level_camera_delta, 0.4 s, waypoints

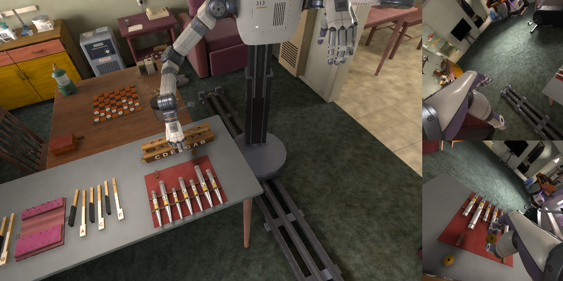R -220 870 759, 1 100 0, 22 0 -98, 19, tips 14 29 124, 24 62 125, 7 65 125, -10 43 56, -22 42 51. L 307 399 696, 0 100 0, -1 0 100, 96, tips 15 12 123, 21 -106 124, 4 -106 125, -13 -107 122, -28 -104 102. Base. Camera 1816, -7 74 67, 100 10 0

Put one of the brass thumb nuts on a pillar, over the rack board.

R400501531500481500485t502515496i499494498m499492497r500500500l500500500 L500500500 B500500500
